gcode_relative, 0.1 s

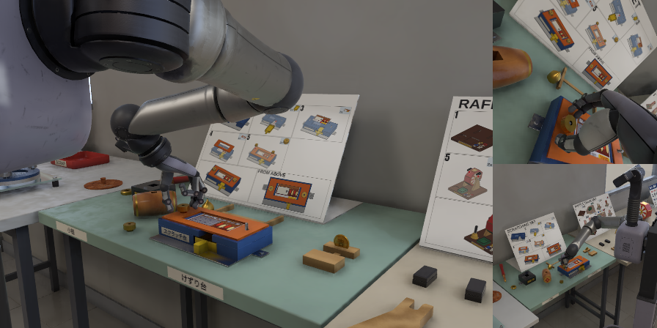R 459 18 56, 0 0 -100, 77 -64 0, 37, tips 12 15 104, 20 65 105, 5 65 105, -8 34 55. Base. Camera -290 -397 315, 92 34 -20, 34 -94 -2

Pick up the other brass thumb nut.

G91 G1 X0.0 Y0.0 Z0.0 A0.0 B0.0 C0.0 S37.5
